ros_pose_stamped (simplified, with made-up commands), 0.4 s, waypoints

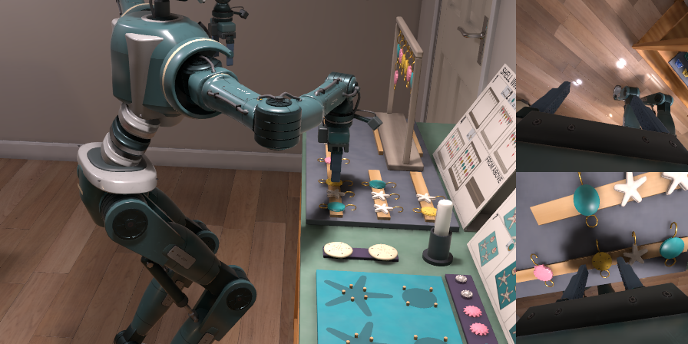R 330 -358 57, 2 2 -100, -47 -88 -3, 53. L 362 431 130, 0 0 -100, 0 -100 0, 110. Base. Camera -469 -1621 722, 39 82 -41, 91 -42 2
right_pose: {position: {x: 0.3297, y: -0.3583, z: 0.0571}, orientation: {x: -0.970, y: 0.243, z: -0.008, w: 0.012}}
right_gripper: {position: 0.0531}
left_pose: {position: {x: 0.3620, y: 0.4312, z: 0.1299}, orientation: {x: -1.000, y: -0.001, z: 0.000, w: 0.000}}
left_gripper: {position: 0.1100}
base: {forward: 0.0000, left: 0.0000, turn_left: 0.000}

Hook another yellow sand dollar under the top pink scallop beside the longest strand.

right_pose: {position: {x: 0.3291, y: -0.3577, z: 0.0350}, orientation: {x: -0.969, y: 0.247, z: -0.008, w: 0.012}}
left_pose: {position: {x: 0.3620, y: 0.4312, z: 0.1299}, orientation: {x: -1.000, y: -0.001, z: -0.001, w: 0.000}}
base: {forward: -0.0001, left: -0.0001, turn_left: 0.000}
